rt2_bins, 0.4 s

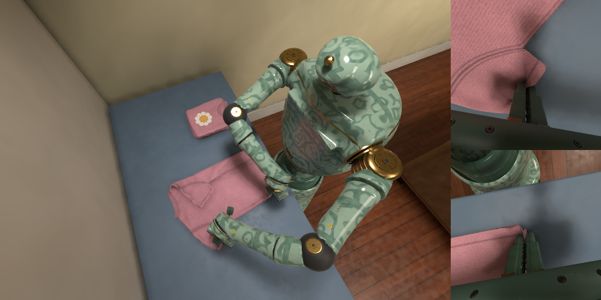R 289 123 15, -13 -1 -99, -6 100 0, 4. L 590 215 15, 11 9 -99, -55 83 1, 4. Base. Camera 584 297 971, -16 -43 -89, -92 39 -2

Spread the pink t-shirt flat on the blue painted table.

0 128 125 138 131 130 128 240 129 123 148 129 127 121 241 128 128 128
